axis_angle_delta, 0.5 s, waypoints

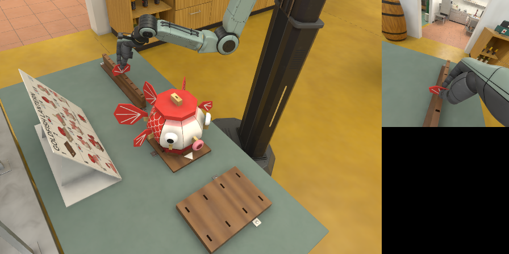R 636 -18 875, 30 17 -94, 39 -92 -4, 0, tips 20 43 149, 21 72 150, 8 53 90, -13 49 80. Base. Camera 488 1043 1584, -13 -67 -73, -99 12 6

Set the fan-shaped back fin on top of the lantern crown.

position: 0.0 0.0 -0.6; rotation: 0.03 -1.00 0.01 0.1; thumb: 0.0 0.7 0.0; index: 0.1 -0.8 -0.1; middle: 0.0 0.0 0.0; ring: 0.0 0.0 0.1
